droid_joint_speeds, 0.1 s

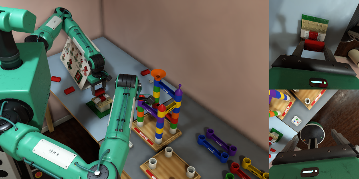R joints 96 39 -82 117 99 -98 79, 485 -129 368, 0 0 -100, 0 -100 0, 110. L joints 67 81 -95 136 67 -74 3, 349 354 132, -1 0 -100, -82 -57 0, 62. Torso joints 668. Base. Camera 436 -921 1234, 7 75 -65, 100 -8 2

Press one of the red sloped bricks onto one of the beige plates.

[0.01, 0.00, 0.00, 0.00, 0.01, 0.00, 0.01, 0.00, -0.08, -0.44, 0.10, -0.17, -0.05, -0.07, 0.22, 0.52, -0.003, 0.000, 0.000, 0.00]
